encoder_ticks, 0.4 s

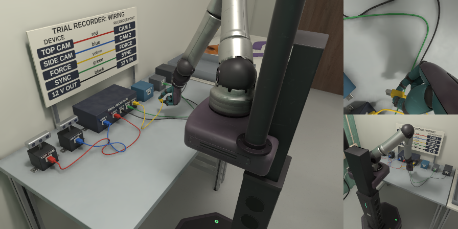R joints 61 51 28 121 48 -9 68, 454 -208 890, 84 15 -52, -47 -26 -84, 1, tips 15 36 124, 16 58 125, 7 45 63, -10 43 56, -22 42 51. Torso joints 774. Base. Camera -139 718 1502, 42 -73 -54, -85 -52 3
2746,2628,2371,3422,2597,1941,2824,1,15,36,124,16,58,125,7,45,63,-10,43,56,-22,42,51,774,0,0,2048

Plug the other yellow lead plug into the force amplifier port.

2788,2706,2293,3208,2473,2307,2731,0,17,53,118,19,41,119,7,45,63,-10,42,56,-21,41,51,774,0,0,2048
